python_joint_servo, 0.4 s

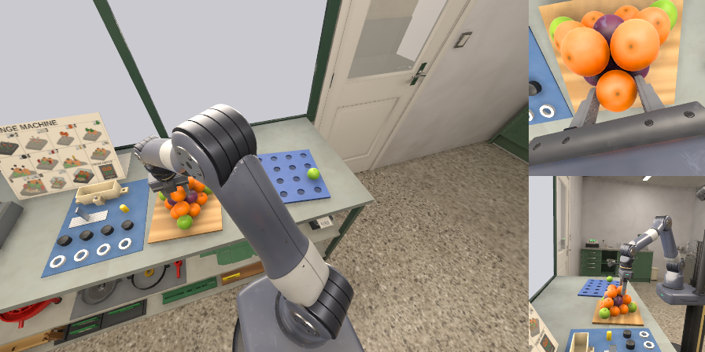R joints -36 44 71 -3 61 33, 508 308 130, 9 1 -100, 7 -100 0, 53. Torso joints 530. Base. Camera 16 132 703, 63 -19 -75, -29 -96 0
arm.servo_j([-0.620, 0.764, 1.232, -0.050, 1.065, 0.577])
arm.gripper.move(0.053)
torso.move(0.530)
base.move(0.000, 0.000, 0.000)

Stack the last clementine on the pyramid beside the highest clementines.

arm.servo_j([-0.617, 0.764, 1.238, -0.044, 1.053, 0.572])
arm.gripper.move(0.066)
